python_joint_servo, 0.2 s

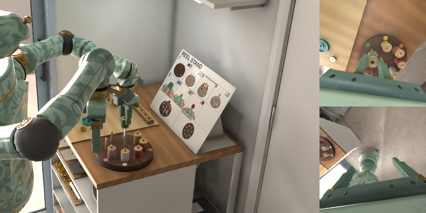R joints 130 43 -93 114 -101 121 -149, 376 -168 366, 0 0 -100, 0 -100 0, 110. L joints 89 67 -91 106 115 -100 105, 447 358 117, 1 0 -100, 57 -82 0, 30. Torso joints 352. Base. Camera 454 -1327 1086, 6 88 -47, 100 -5 5
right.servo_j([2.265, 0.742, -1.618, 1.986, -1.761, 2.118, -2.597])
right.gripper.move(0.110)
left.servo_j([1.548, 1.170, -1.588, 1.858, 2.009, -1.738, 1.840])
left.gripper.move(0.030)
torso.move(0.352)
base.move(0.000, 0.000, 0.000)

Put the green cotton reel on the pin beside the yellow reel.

left.servo_j([1.539, 1.171, -1.589, 1.858, 1.998, -1.728, 1.835])
left.gripper.move(0.000)
